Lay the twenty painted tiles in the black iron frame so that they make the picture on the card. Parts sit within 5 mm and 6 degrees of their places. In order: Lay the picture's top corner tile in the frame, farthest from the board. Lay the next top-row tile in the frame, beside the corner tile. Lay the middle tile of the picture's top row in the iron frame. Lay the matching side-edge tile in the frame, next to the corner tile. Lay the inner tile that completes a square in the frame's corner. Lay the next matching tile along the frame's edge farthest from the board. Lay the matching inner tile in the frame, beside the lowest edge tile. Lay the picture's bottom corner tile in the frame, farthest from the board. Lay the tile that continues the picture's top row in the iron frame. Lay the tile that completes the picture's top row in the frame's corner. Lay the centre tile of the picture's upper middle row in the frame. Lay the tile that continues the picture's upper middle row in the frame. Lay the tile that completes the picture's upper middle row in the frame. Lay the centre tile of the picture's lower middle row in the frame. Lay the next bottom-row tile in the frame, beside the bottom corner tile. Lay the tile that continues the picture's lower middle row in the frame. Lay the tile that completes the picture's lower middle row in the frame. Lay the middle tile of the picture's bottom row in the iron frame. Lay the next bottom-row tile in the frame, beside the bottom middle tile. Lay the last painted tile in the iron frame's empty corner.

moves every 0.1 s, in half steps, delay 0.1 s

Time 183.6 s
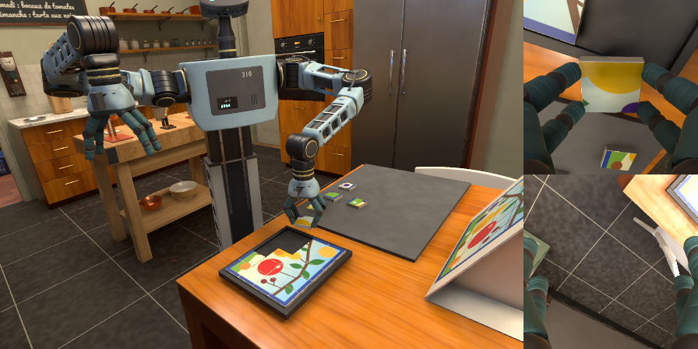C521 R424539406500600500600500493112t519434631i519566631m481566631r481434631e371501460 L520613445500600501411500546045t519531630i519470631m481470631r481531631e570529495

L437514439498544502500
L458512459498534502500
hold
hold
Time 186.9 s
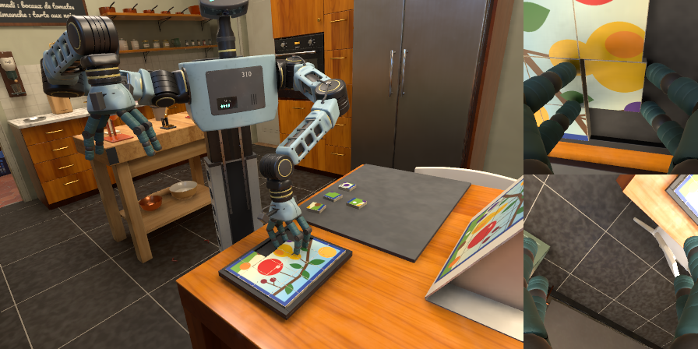C521 R424539406500600501600500493112t519434631i519566631m481566631r481434631e372501460 L510620428510599490430514570054t519535631i519465631m481465631r481535631e551534486

hold
hold
hold
hold
L499484506t500502500i500497500m500498500r500501500
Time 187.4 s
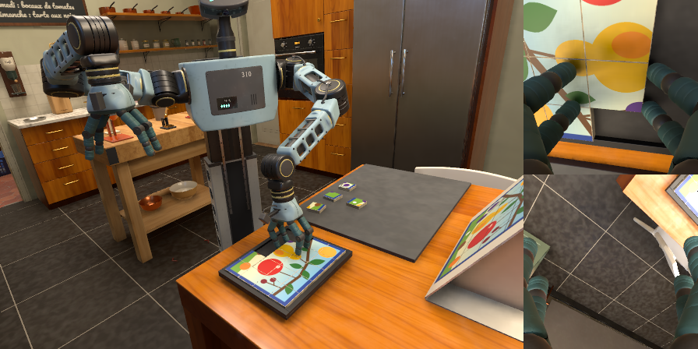C521 R424539406500600500600500493112t519434631i519566631m481566631r481434631e371501460 L511620427510599490430514570055t519536631i519465631m481465631r481536631e551534486

L496470510r500502500
L498458512500498500500i500498500m500498500
L503456519500494500500r500501500
L520466538500486502500
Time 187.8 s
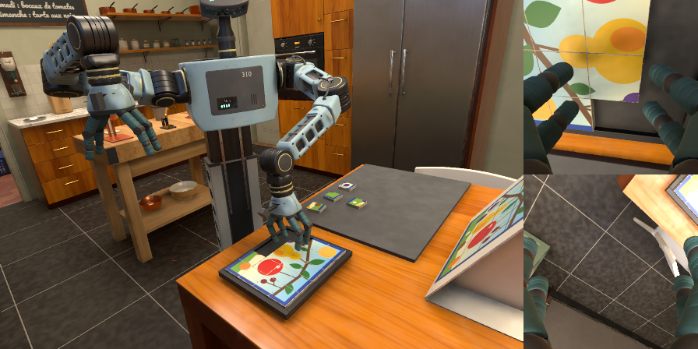C521 R424539406500600501600500493112t519434631i519566631m481566631r481434631e371501460 L510616428510599490429515569059t519538631i519463631m481463631r481538631e552532486

L539476561499474504500
L564488591499462506500
L581494616499450508500
L592498634501442508500
